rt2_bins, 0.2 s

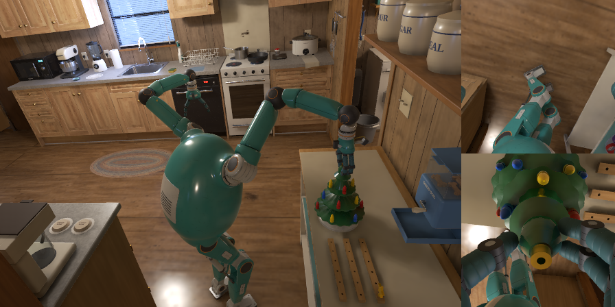R 383 -474 279, 0 0 -100, -50 -87 0, 34, tips 0 -26 145, 12 25 146, -12 25 146. L 237 525 270, 0 0 -100, 89 -46 0, 126, tips 0 75 145, 12 -74 147, -12 -74 147. Base. Camera -457 -1080 1000, 41 74 -53, 83 -55 -12

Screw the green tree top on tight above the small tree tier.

0 128 128 128 128 128 125 201 128 131 128 128 126 128 128 125 128 128 128 128 128 128 128 0 128 128 128 128 128 128 128 128 128 128 128 128
